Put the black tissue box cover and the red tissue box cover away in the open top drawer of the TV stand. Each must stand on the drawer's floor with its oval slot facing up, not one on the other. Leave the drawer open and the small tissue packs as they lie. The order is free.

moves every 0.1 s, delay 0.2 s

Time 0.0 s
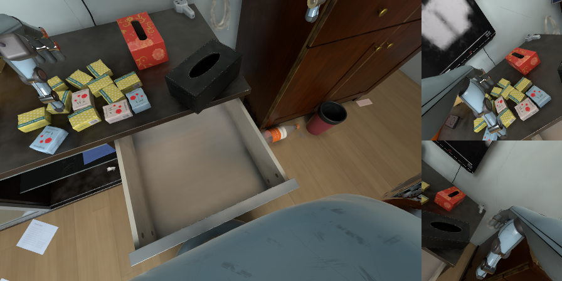C565 R537543343500600500461500592108t516523626i525655627m507655627r489656622l472656603e617532289 L429563312500600500539500408108t516477626i525345627m506345627r489344622l472344603e389556240

hold
Li499500500m500502500
Li497500500m499522502r499512503l500503502
Li494500500m498556492r499548501l502530515
Li493500500m500572471r500579477l507571508
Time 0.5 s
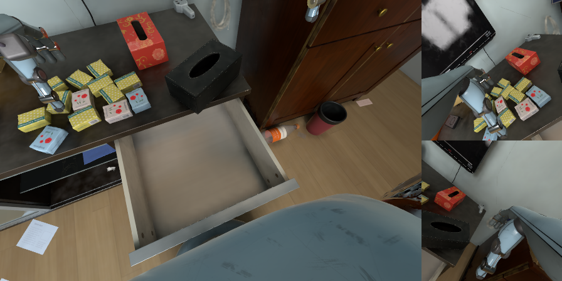C565 R537543343500600500461500592108t516523626i525655627m507655627r489656622l472656603e617532289 L429563312500600500539500408108t516477626i524345627m506347627r489345623l472344603e389556240

Lm502558455r502573450l509586472
Lr501540454l504557448
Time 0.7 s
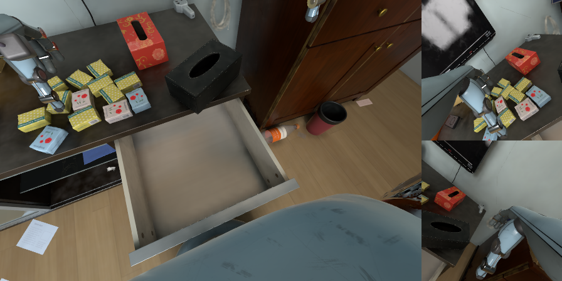C565 R537543343500600500461500592108t516523626i525655627m507655627r489656622l472656603e617532289 L429563312500600500539500408095t516477626i520345627m504388624r488379625l473365615e389556240

Li499500500r501511478l501521457
Lt500500499m500502495r501501496l501503483
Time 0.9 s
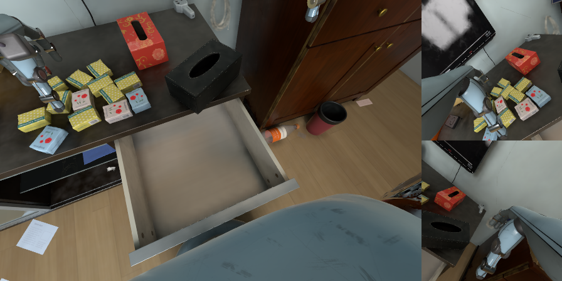C565 R537543343500600500461500592108t516523626i525655627m507655627r489656622l472656603e617532289 L429563312500600500539500408076t516478627i517345627m506426591r489432588l479432597e389556240

Lt500501499m500501498r501501497l502500497
Lt500501500r501501497l501500497
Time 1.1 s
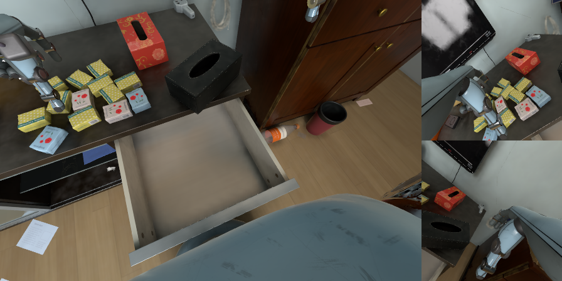C565 R537543343500600500461500592108t516523626i525655627m507655627r489656622l472656603e617532289 L429563312500600500539500408073t516477627i516345627m507430583r490436577l478439568e389556240

Lt500502499i500502500r500501496l501500495
L505501502500503500500t500493501i500512500e499497500
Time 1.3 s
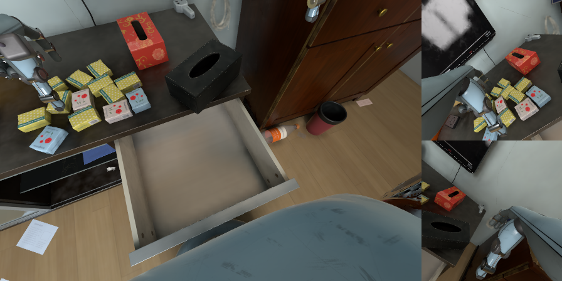C565 R537543343500600500461500592108t516523626i525655627m507655627r489656622l472656603e617532289 L429563312500600500539500408071t516475627i516345627m507431582r490436575l479440567e389556240

L512504505500507500500t500490502i500512500l501500498e498492499
L519507508499511500500t500489500i500505500e499495502
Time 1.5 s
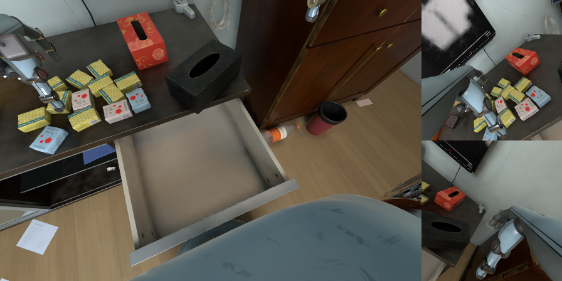C565 R537543343500600500461500592108t516523626i525655627m507655627r489656622l472656603e617532289 L429563312500600500538500408071t516476627i516346627m507431582r491437573l479440564e389556240

R500499499 L525509511499514500500i500504500e504502508
L530511513499517500500
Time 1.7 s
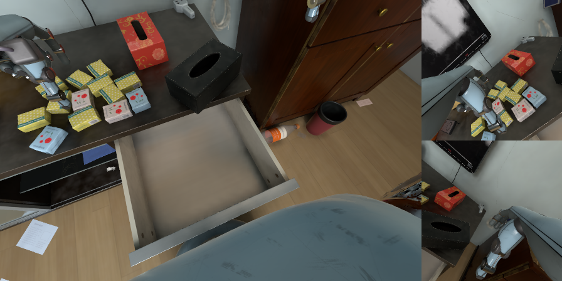C565 R537543343500600500461500592108t516523626i525655627m507655627r489656622l472656603e617532289 L432565314500600500532500405059t516469628i516356627m507431582r491437572l479440563e389554240

L532511514499518500500t500500499
L533511514499519500500t500499498
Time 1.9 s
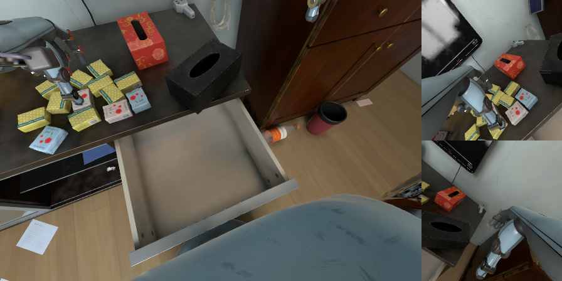C565 R537543343500600500461500592108t516523626i525655627m507655627r489656622l472656603e617532289 L438567316499600498521498402054t516464627i516357627m507431582r491437572l479440563e390555242

L533512514498519500500t500500501i500503501m500500499r500500499
L533512514498519500500t500496502i500510502m500500496r500500497l501500497
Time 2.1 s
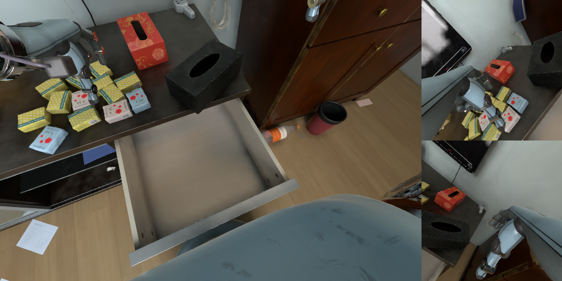C565 R537543343500600500461500592108t516523626i525655627m507655627r489656622l472656603e617532289 L443569319499600498511498401055t516466628i516359627m507431582r491437572l479440563e391557245

L533511515499519499500t500499499i500499500m501500500r500499500l501500500
L533512515499519499500m500500501r500500501
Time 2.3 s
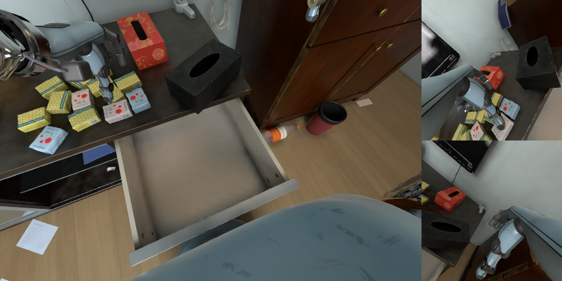C565 R537543343500600500461500592108t516523626i525655627m507655627r489656622l472656603e617532289 L452572322498600495493495400052t516464628i516361628m507431581r491437572l479440563e394558248

L533512514499518499500m500500502
L533511514499518500500
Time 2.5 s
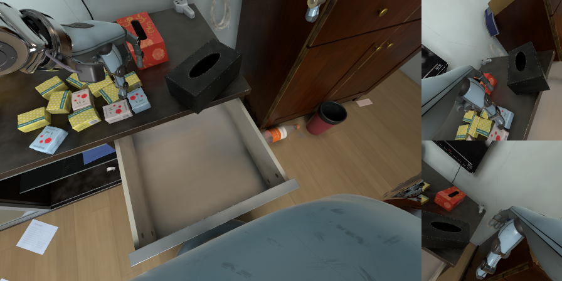C565 R537543343500600500461500592108t516523626i525655627m507655627r489656622l472656603e617532289 L460575326497600495479494402050t516463628i516362628m507431580r491437571l480440562e396560252

L533511514499519500500
L532511514499518499500
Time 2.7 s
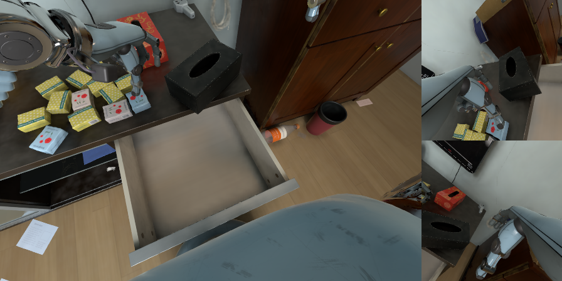C565 R537543343500600500461500592108t516523626i525655627m507655627r489656622l472656603e617532289 L467577329497600494466493406051t516463627i516359628m507431581r491437572l480440563e399562255

L529511513500516499500
L524509510500514500500
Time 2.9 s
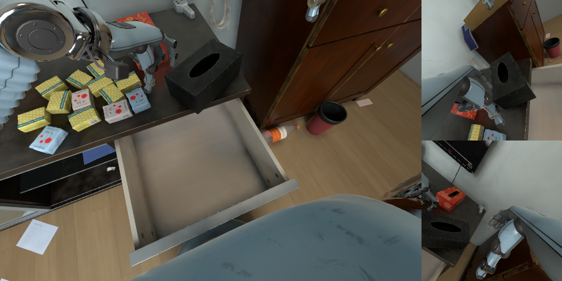C565 R537543343500600500461500592108t516523626i525655627m507655627r489656622l472656603e617532289 L474580332495600493453492412051t517463627i516359628m507431581r491437572l480440563e403563260

L518506507500510500500
L510503504500506499500
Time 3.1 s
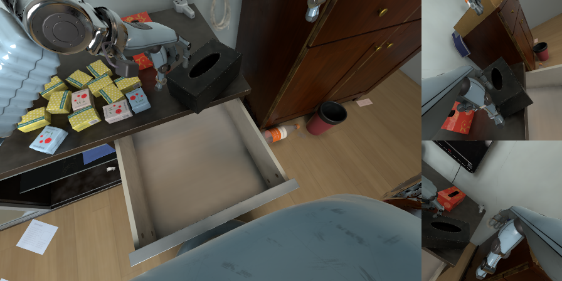C565 R537543343500600500461500592108t516523626i525655627m507655627r489656622l472656603e617532289 L480582335495600493443491418051t517462627i516359628m507431581r491437572l480440563e406564263

L504501502
hold
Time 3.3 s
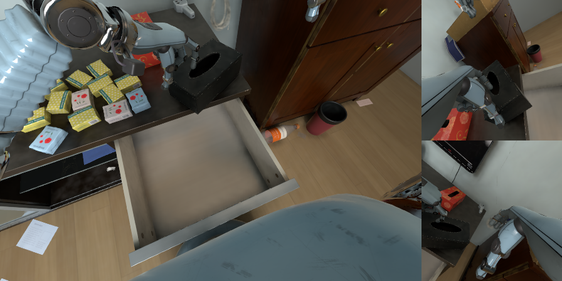C565 R537543343500600500461500592108t516523626i525655627m507655627r489656622l472656603e617532289 L483583336494600493438491422051t517462627i516359628m507431581r491437572l480440563e409564266

hold
hold
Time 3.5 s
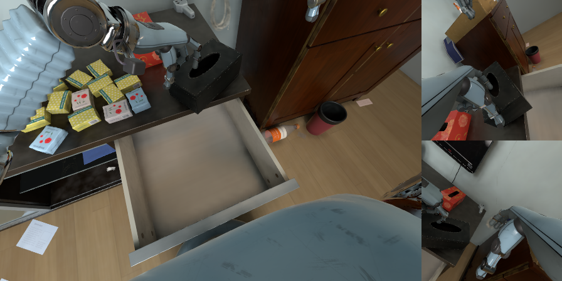C565 R537543343500600500461500592108t516523626i525655627m507655627r489656622l472656603e617532289 L484583337495600493437491423051t517462627i516359628m507431581r491437572l480440563e409564266

hold
L500506500t500493501i500507500
L500514500500500501500t500489501i500512500
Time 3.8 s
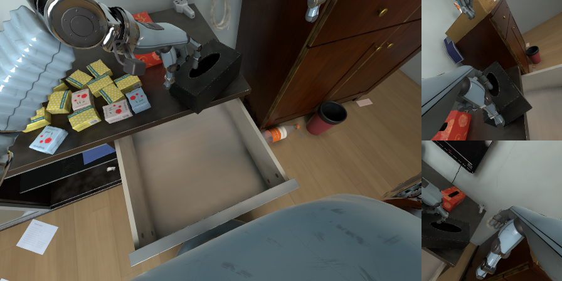C565 R537543343500600500461500592108t516523626i525655627m507655627r489656622l472656603e617532289 L484584336495600493437492423051t517462627i516359628m507431581r491437572l480440563e409564266

L500518499t500499500i500501500
L500517499t500497500i500502500m500501498r500500497l500500498
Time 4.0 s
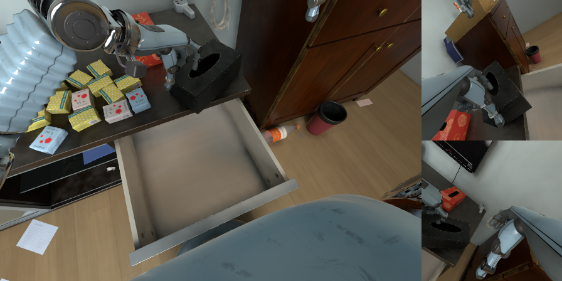C565 R537543343500600500461500592108t516523626i525655627m507655627r489656622l472656603e617532289 L483585337495600493437492423049t517461627i516360628m507431581r491437572l480440563e409565266

L500515499t499496500i500504500m500501500r500499500l501500500
L500512500t499498500i500504500m500500499r500500499l501500500
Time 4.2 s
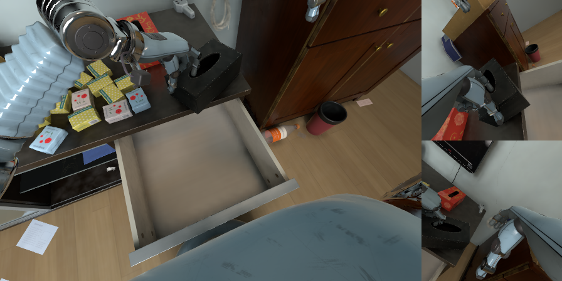C565 R537543343500600500461500592108t516523626i525655627m507655627r489656622l472656603e617532289 L483590336494600493437491423043t517457628i516365628m507431581r491437572l480440563e409567265

L500507500t499498500i500503500m500501497r499500497l501500498
Lm500501500r499500500l500499500
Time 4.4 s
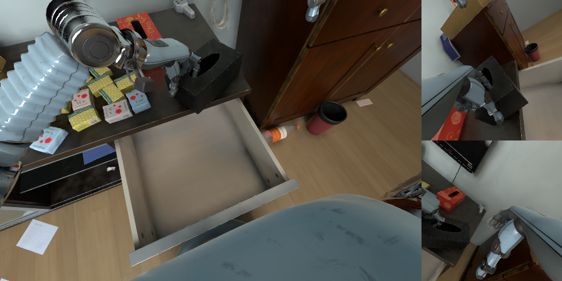C565 R537543343500600500461500592108t516523626i525655627m507655627r489656622l472656603e617532289 L483593336494600493437491423038t517454628i516369628m507431581r491437571l480440562e410569264

Lt500498500i500503500m500501498r500500499l500500499
Lt500499500i500501500m500500501r500499502l501500502
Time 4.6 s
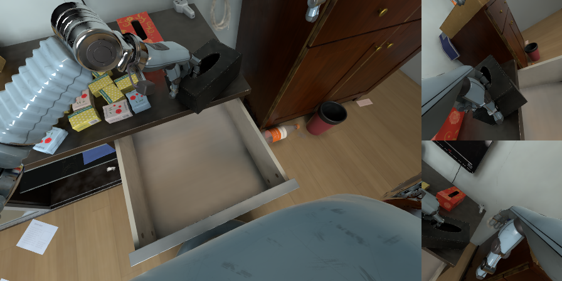C565 R537543343500600500461500592108t516523626i525655627m507655627r489656622l472656603e617532289 L483594337494600493437491423037t516454628i516371628m507431581r490437570l479439561e410570263

Lt500495500i500504500
Li500505500
Lt500495500
Lt500495500i500505500
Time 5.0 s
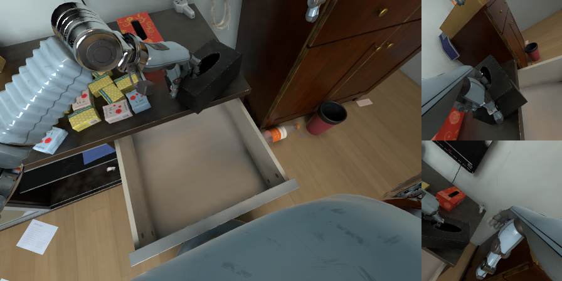C565 R537543343500600500461500592108t516523626i525655627m507655627r489656622l472656603e617532289 L483594337494600493437491423035t517453628i516372628m507430581r491437571l479439562e410570263

Lt499495500i500505500
Lt499495500i500505500
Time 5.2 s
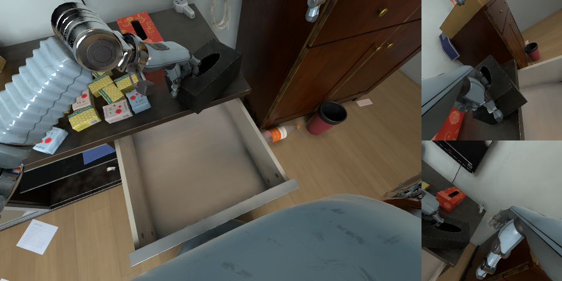C565 R537543343500600500461500592108t516523626i525655627m507655627r489656622l472656603e617532289 L483594337494600493437491423030t517450628i516376628m507430581r491437572l480439563e410570263

Lt499495500i500505500
Li500505500
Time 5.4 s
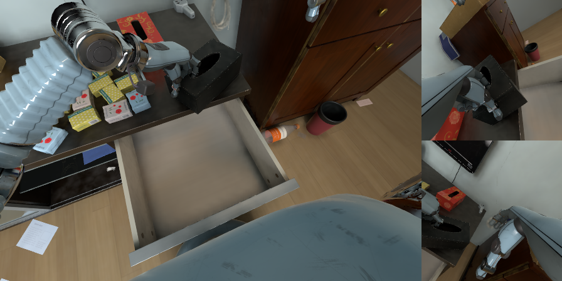C565 R537543343500600500461500592108t516523626i525655627m507655627r489656622l472656603e617532289 L483594337494600493437491423027t517448628i516378628m507430581r491437572l480439563e410570263

Lt500496500i500505500
Li500505500
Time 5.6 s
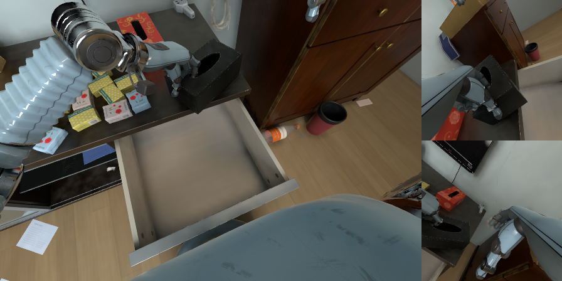C565 R537543343500600500461500592108t516523626i525655627m507655627r489656622l472656603e617532289 L483594337494600493437491423022t517445628i516382628m507430581r491437572l480439563e410570263

Lt500497499i500505500
Lt499501500i499500500
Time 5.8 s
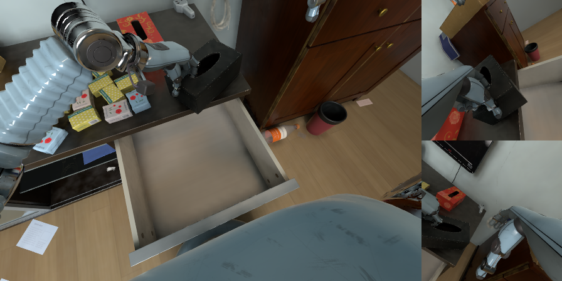C565 R537543343500600500461500592108t516523626i525655627m507655627r489656622l472656603e617532289 L483594337494600493437491423019t517443628i516385628m507430581r491437572l480439563e410570263

Lt499499500i500503500m500501499r500500499l501500499
Lt499495500i501507499m500501496r500501496l501500496
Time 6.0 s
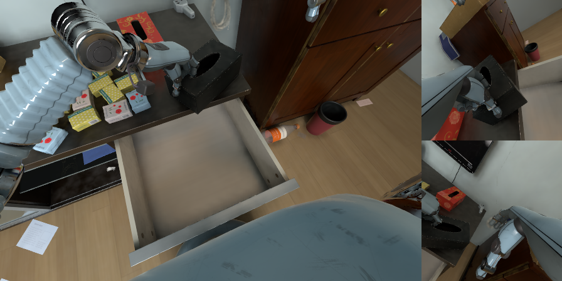C565 R537543343500600500461500592108t516523626i525655627m507655627r489656622l472656603e617532289 L483594337494600493437491423017t517442628i516388628m507430581r491437572l480439563e410570263

L500499499t500493499i502509498
L500492499m501501496r500500496l501500496
L500484500t500492499i501509499m501501496r500500496l501500497
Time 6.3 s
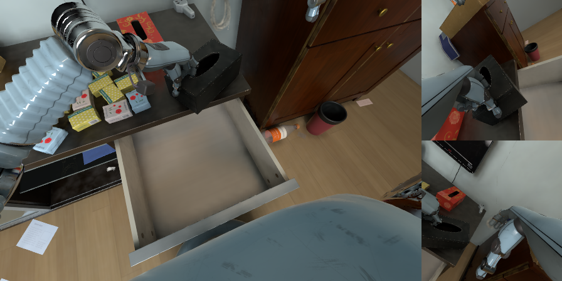C565 R537543343500600500461500592108t516523626i525655627m507655627r489656622l472656603e617532289 L483594337494600493437491423015t517442628i516390627m507430581r491437570l480439561e410570263

L500478500i500508499m501501496r499500496l501500497
L500477500t499492500i500509499m500501496r499500496l500500497
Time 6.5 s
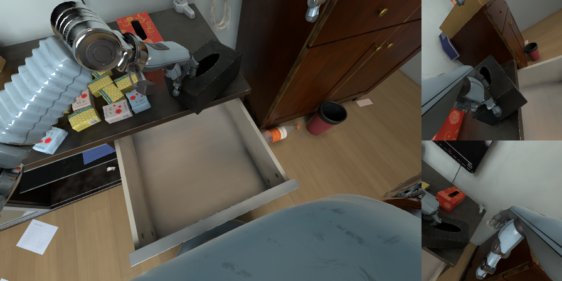C565 R537543343500600500461500592108t516523626i525655627m507655627r489656622l472656603e617532289 L483594336494600493437491423013t517440628i517391627m507430580r491438568l480439559e410569264

L500478500501500499500t499492499i501510498r499500496l500500497
L501483499m500501496r500500496l500500497
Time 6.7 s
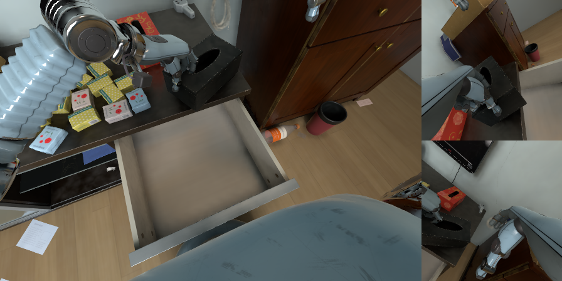C565 R537543343500600500461500592108t516523626i525655627m507655627r489656622l472656603e617532289 L483590336494600493437490423012t518439627i517392627m507430579r491438566l480439557e410567265

L500491499l500499497
L500497500m501501496r500499498l500499497
